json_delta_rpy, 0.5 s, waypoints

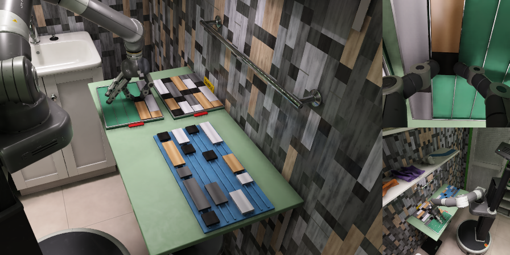R 564 160 38, 0 1 -100, -89 45 1, 20, tips 0 -22 175, 30 121 160, 0 21 178, -30 117 163. Base. Camera -162 -827 818, 58 53 -62, 70 -72 3

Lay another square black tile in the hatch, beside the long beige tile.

{"arm": {"position": {"x": -0.8, "y": -4.5, "z": 10.4}, "rotation": {"roll": 0.0, "pitch": 0.1, "yaw": 0.0}, "grip": 0.18, "thumb": {"thumb_x": 0.0, "thumb_y": -6.0, "thumb_z": 1.4}, "index": {"index_x": 0.0, "index_y": 3.2, "index_z": -2.7}, "middle": {"middle_x": 0.0, "middle_y": 2.1, "middle_z": 0.0}, "ring": {"ring_x": 0.0, "ring_y": 7.7, "ring_z": -6.3}}}
